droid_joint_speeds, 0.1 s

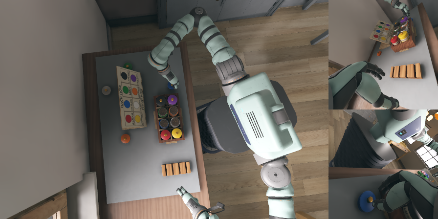R joints -1 82 19 125 154 -104 -43, 321 -325 75, 0 1 -100, -31 95 1, 24, tips 13 21 105, 18 58 105, 3 58 105. L joints 86 92 -59 124 125 -63 9, 469 201 165, 0 1 -100, -50 87 0, 59, tips 13 -3 105, 18 -75 105, 3 -75 105. Torso joints 142. Base. Camera 469 -70 1105, -5 -13 -99, -93 38 0

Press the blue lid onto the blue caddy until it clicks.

[-0.07, -0.01, 0.07, 0.00, 0.01, -0.03, -0.01, 0.70, 0.000, 0.000, 0.000, 0.000, 0.000, 0.000, 0.000, 0.000, 0.000, 0.00, 0.00, 0.00, 0.01, 0.00, 0.00, 0.01, 0.26, 0.000, 0.000, 0.000, 0.000, 0.000, 0.000, 0.000, 0.000, 0.000, 0.000, 0.000, 0.000, 0.00]
